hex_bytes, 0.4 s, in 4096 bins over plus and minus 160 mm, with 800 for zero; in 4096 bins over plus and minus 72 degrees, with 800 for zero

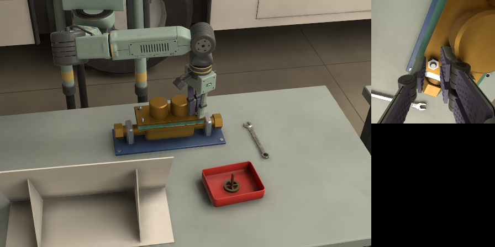R 67 1008 1248, 0 100 0, -56 0 83, 18. Base. Camera 1130, 2 65 76, 100 -3 0

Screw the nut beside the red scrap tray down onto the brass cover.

8018007FF804800628D8D800800800
